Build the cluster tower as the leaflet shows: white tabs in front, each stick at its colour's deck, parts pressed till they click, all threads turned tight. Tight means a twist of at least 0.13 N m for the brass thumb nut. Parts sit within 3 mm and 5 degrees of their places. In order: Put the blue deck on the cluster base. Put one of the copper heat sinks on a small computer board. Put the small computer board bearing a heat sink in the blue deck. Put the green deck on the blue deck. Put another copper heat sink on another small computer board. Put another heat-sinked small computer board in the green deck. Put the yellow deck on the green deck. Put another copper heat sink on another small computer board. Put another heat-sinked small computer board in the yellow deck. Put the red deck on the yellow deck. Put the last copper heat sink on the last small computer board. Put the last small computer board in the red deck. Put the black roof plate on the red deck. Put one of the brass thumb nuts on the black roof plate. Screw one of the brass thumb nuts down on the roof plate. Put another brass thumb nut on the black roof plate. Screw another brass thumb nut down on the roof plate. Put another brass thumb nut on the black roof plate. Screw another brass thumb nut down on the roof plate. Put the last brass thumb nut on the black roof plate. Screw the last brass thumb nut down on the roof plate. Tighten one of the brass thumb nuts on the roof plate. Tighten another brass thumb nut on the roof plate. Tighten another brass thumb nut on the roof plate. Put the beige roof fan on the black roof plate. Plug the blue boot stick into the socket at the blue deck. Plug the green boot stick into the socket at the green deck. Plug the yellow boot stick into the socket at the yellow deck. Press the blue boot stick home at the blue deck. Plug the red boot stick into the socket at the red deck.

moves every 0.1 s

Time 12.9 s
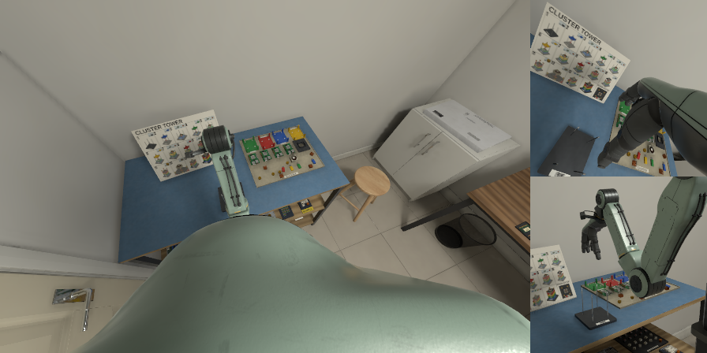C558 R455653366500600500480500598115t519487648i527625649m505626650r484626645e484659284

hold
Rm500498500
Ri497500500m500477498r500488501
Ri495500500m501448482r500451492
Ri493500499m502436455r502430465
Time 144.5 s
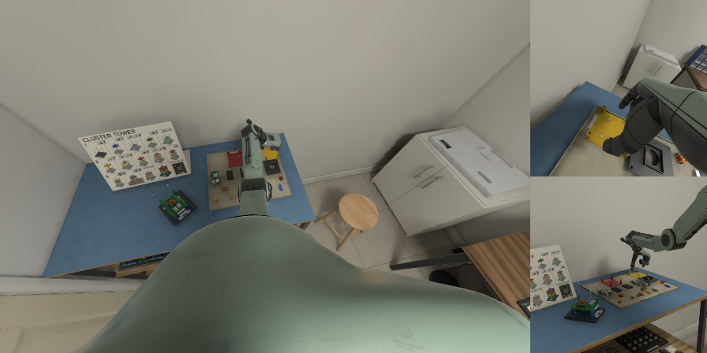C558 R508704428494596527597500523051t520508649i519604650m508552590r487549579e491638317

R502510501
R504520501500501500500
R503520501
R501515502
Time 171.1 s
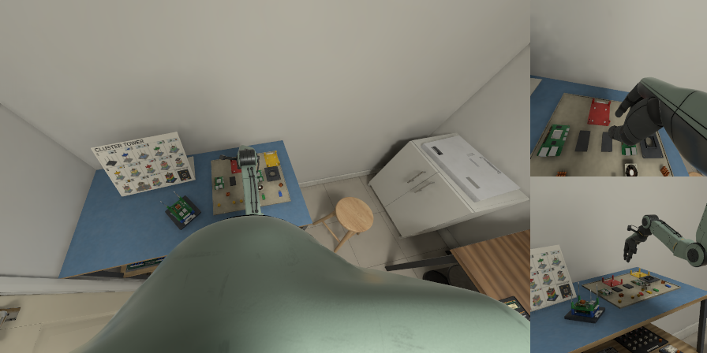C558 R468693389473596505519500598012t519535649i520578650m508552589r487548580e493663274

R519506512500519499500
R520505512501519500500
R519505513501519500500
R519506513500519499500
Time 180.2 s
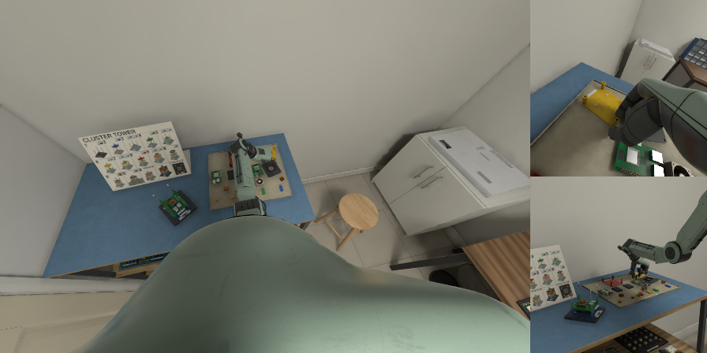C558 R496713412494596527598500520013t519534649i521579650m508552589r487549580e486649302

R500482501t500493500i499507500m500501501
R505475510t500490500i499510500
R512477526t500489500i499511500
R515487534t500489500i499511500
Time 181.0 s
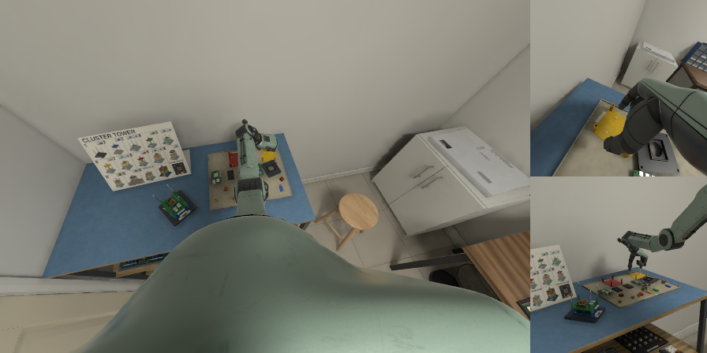C558 R502705427494596527598500520048t519510649i519603650m508553590r487549580e488637316

hold
hold
hold
hold
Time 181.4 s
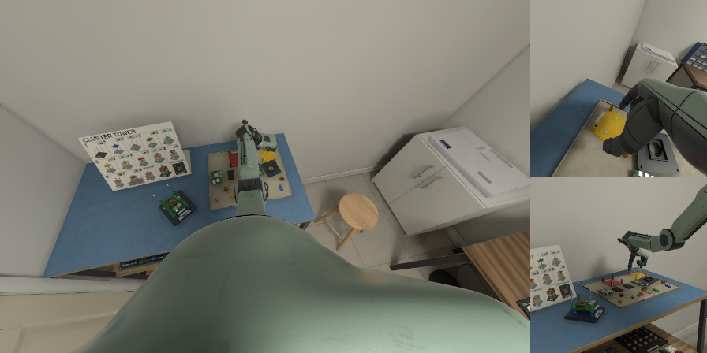C558 R502705427494596527598500520051t520508649i519604650m508553590r487549580e488637316

hold
hold
R502505499500506500500
R504511498500512500500
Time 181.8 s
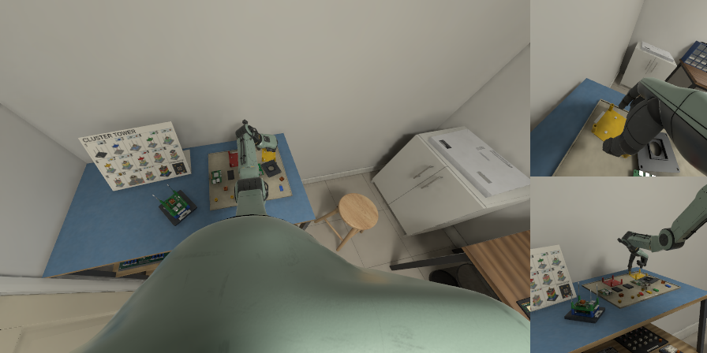C558 R503705427495596527599500516051t520508649i519604650m508553590r487549580e487636318

R505513498500513499500
R505513497499512499500
R503511498500508500500
R501510499500504500500
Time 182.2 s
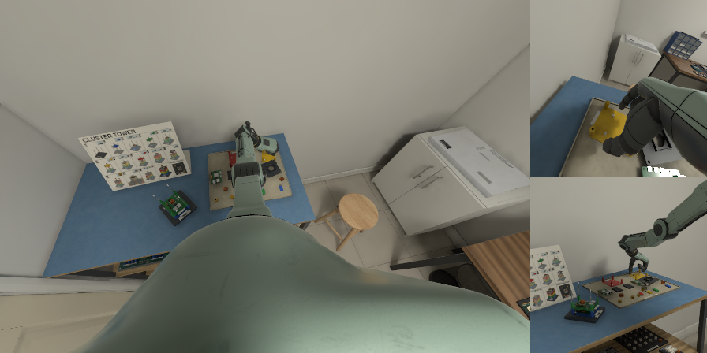C558 R505711425500596528600500499051t520508649i519604650m508553590r487549580e486626326

R501509499
R500505500e498472516
R500503498e499482510
R500500499
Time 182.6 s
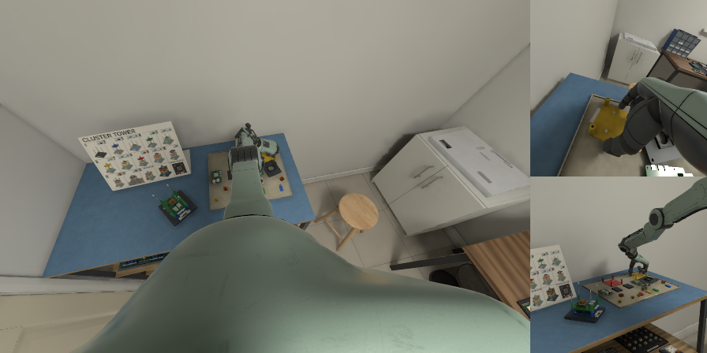C558 R505714425501596528600499498051t520508649i519604650m508553590r487549580e484615333

hold
hold
hold
hold
hold
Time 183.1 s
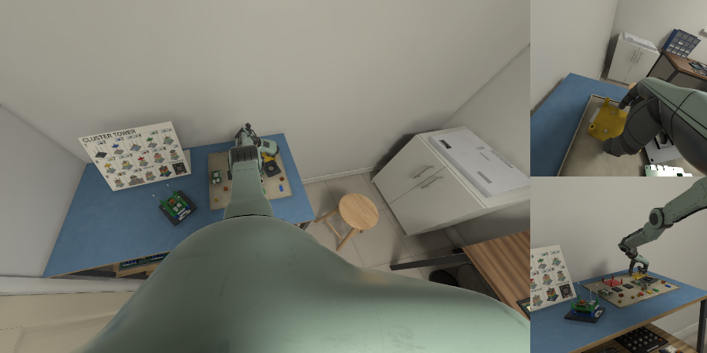C558 R505714425501596528600500498051t520508649i519604650m508553590r487549580e484615333

R500497502e501511493
R500494501e503526484
R500493499
R500493498
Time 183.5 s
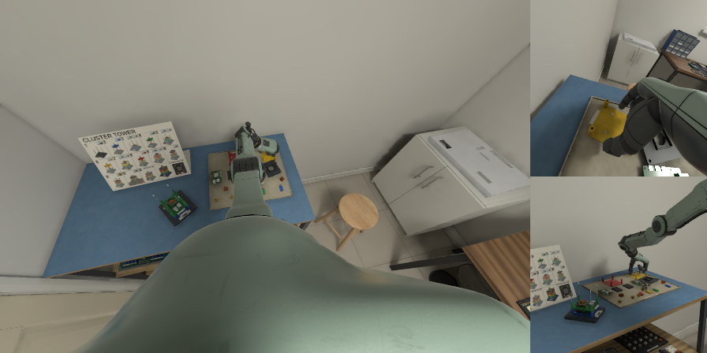C558 R505712425501596527600500498051t520508649i519604650m508553590r487549580e485623328

R500492499
R500492500
R500487501
R501483501500500501500
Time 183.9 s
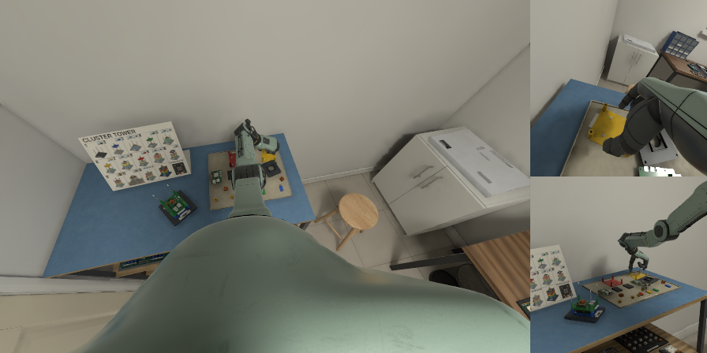C558 R505706425501596528600500498051t520508649i519604650m508553590r487549580e486628324

R501488500
hold
hold
hold
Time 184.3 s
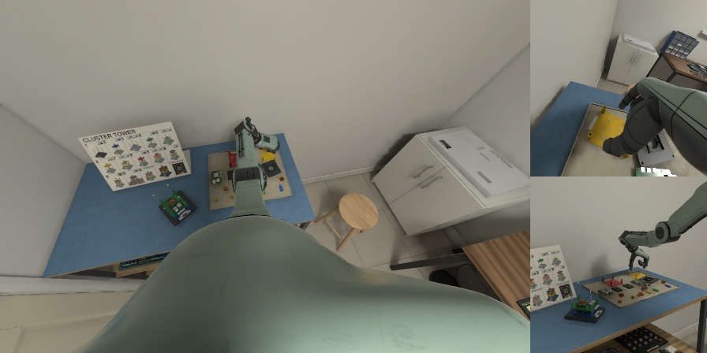C558 R505705425500596527600500498051t520508649i519604650m508553590r487549580e486630323

hold
hold
hold
R500510500
R499519500
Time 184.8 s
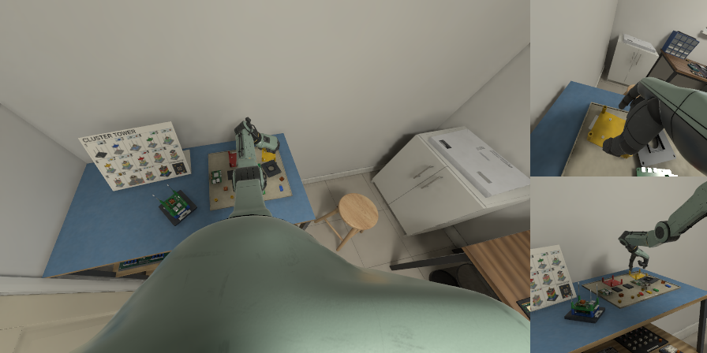C558 R505706425500596527600500498051t520508649i519604650m508553590r487549580e486629324

R499519500
R500515500
R500511500
R500507499e497473517
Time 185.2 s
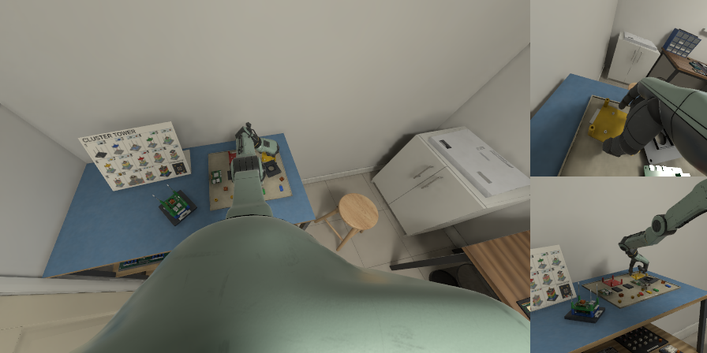C558 R505714425500596528600500498051t520508649i519604650m508553590r487549580e485621329

R500503499e498481512
Re499493504
hold
hold
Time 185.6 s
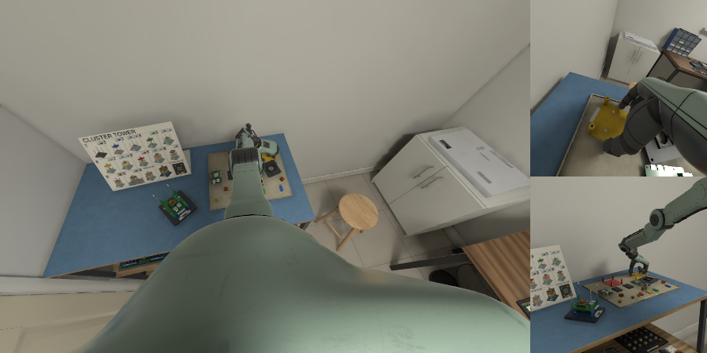C558 R505715425500596528600500498051t520508649i519604650m508553590r487549580e485617332

hold
hold
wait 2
R500496501e501515492
R500492500e502529483
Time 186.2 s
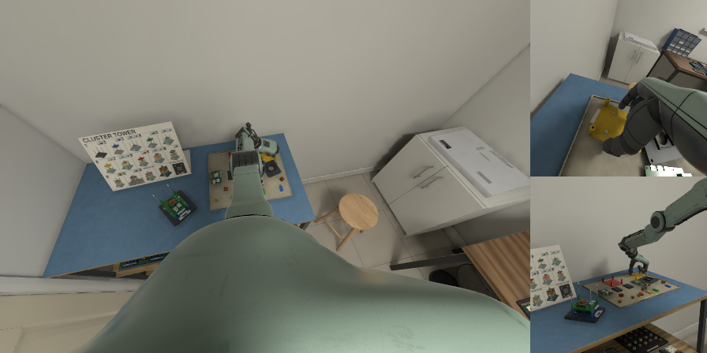C558 R505713425500596527600500498051t520508649i519604650m508553590r487549580e485619331

R500492498e502527483
R500491499
R500489500
R500485500
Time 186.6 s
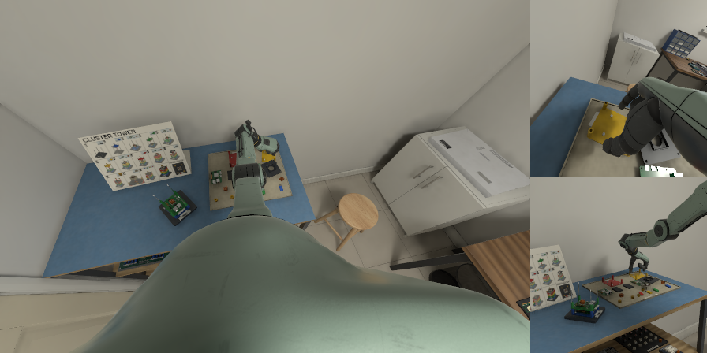C558 R505708425500596527600500498051t520508649i519604650m508553590r487549580e486628325

R500483500500500499500
R500489500
hold
hold
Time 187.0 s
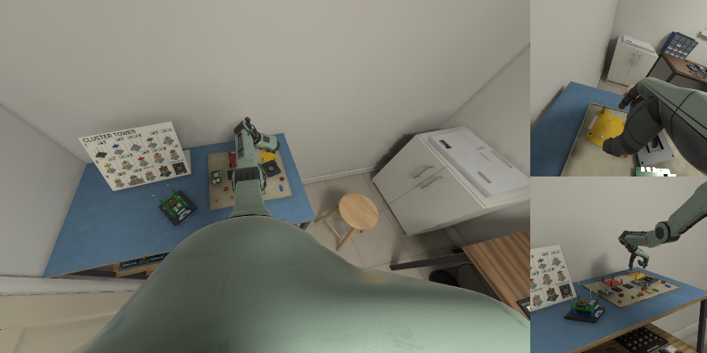C558 R505704425501596527600500498051t520508649i519604650m508553590r487549580e486630323

hold
hold
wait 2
R501510500
R501519500
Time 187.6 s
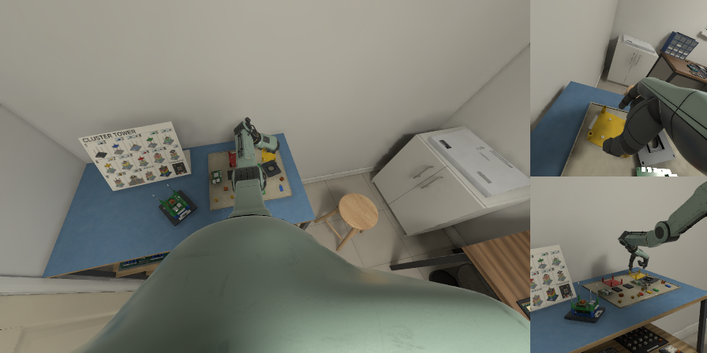C558 R505706425501596527600500498051t520508649i519604650m508553590r487549580e486629324

R501519501500501500500
R500515500
R500510500
R500507499e498478513
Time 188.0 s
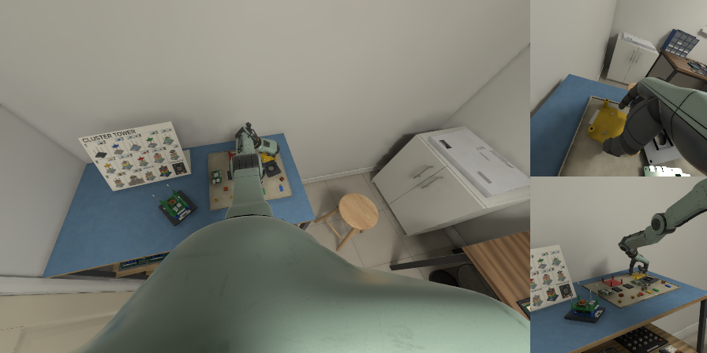C558 R506713425501596527600500497051t520508649i519604650m508553590r487549580e485619331

R500502500500500501500e499487508
R500501499
hold
hold
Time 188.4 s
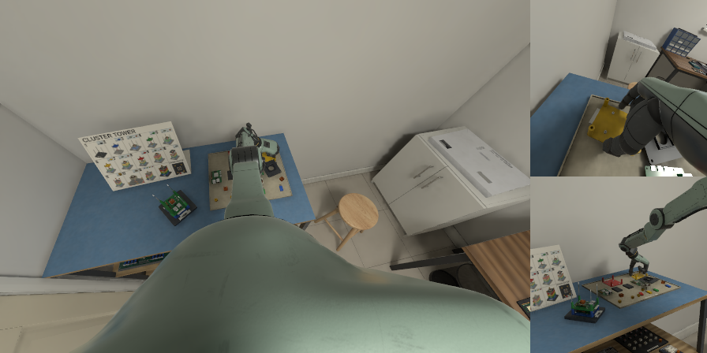C558 R505714425500596527600500497051t520508649i519604650m508553590r487549580e485616333

hold
Re499493504
Re499488507
Re499488508
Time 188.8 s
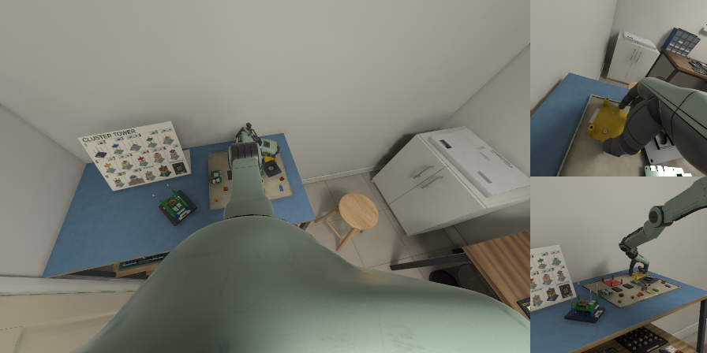C558 R506714425500596528600500497051t520508649i519604650m508553590r487549580e485613334

Re499491506
R500500500e499496504
Re499500502
Re499501501
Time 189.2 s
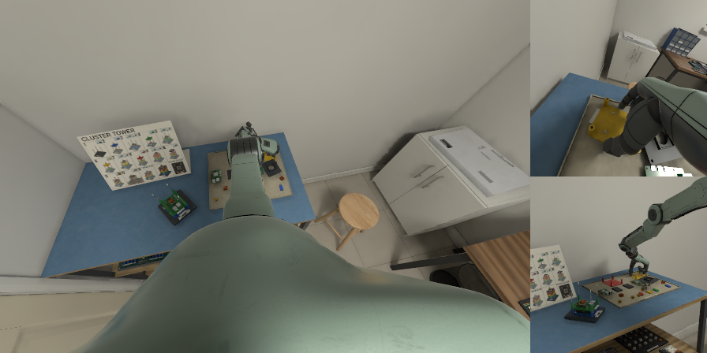C558 R506712425500596527600500497051t520508649i519604650m508553590r487549580e484609336

R499500500e499501501
Re499501501
R500500500
hold
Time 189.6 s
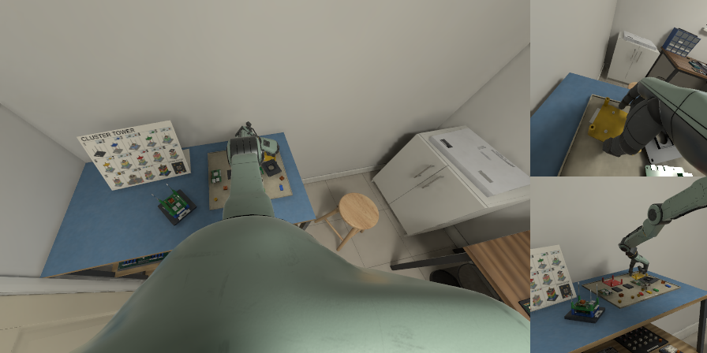C558 R505712425500596527600500497051t520508649i519604650m508553590r487549580e484609336

hold
hold
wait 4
R500502500
R500503500
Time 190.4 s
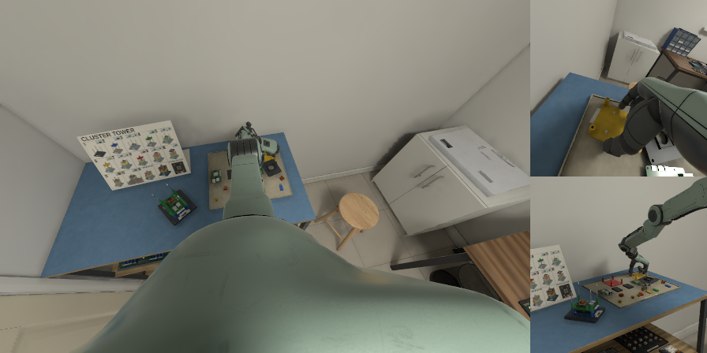C558 R505713425500596527600500497051t520508649i519604650m508553590r487549580e484610336

R500504499501500499500
R499503499
R499502499
hold
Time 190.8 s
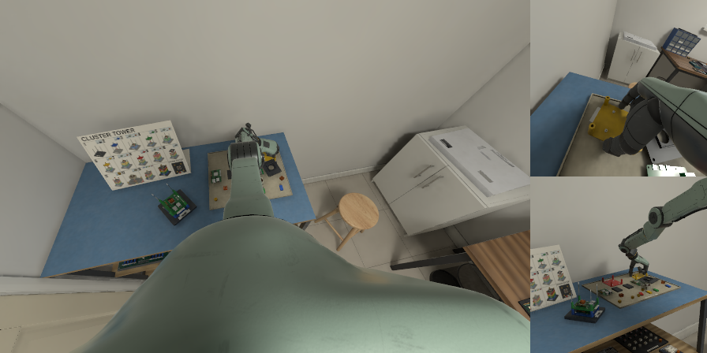C558 R505714425501596528600500498050t520509649i519604650m508553590r487549580e484612335

hold
Rt499502500i500499500
Rt500506500i500496500
hold
Ri500496500
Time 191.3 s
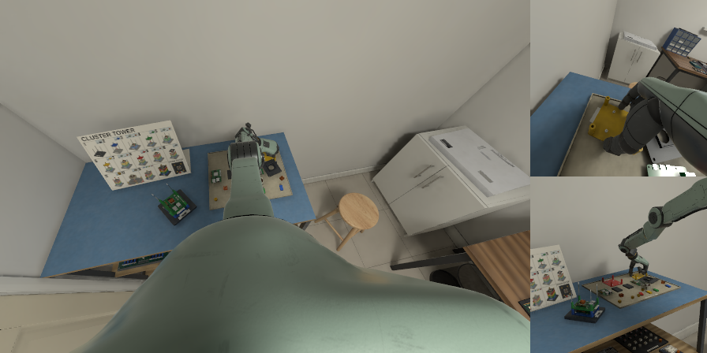C558 R505713425501596528600500498047t520511649i519602650m508553590r487549580e484612335

Rt500505500i500496500
Rt500505500i500495500
hold
Rt499504500i500495500
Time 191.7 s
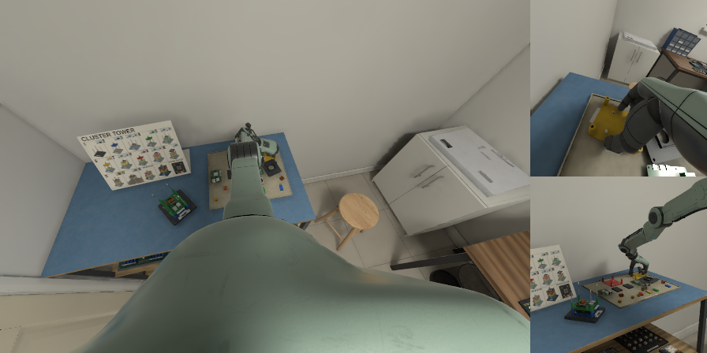C558 R505713425501596528600500498041t520515649i519597650m508553590r487549580e484612335

Rt499504500i500495500
Rt499504500i500499500
Rt499504500
Rt500503500i501496500
Rt500509499i501490499m500500497r500500497
Rt500515498i501484498m500499496r500500496
